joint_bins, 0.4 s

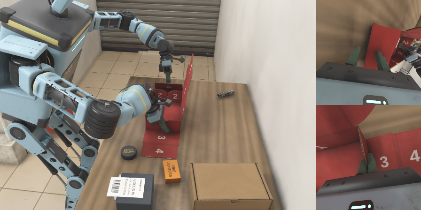R joints 100 31 -101 106 42 -73 90, 536 -119 19, 50 -2 -87, -5 -100 -1, 3. L joints 96 56 -91 94 111 -47 23, 529 214 48, 13 -62 -77, -5 -78 62, 46. Torso joints 426. Base. Camera 560 -1042 799, -6 82 -58, 100 7 1

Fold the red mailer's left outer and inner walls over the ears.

128 128 128 128 128 128 128 1 129 118 127 135 137 144 136 140 128 128 128 128
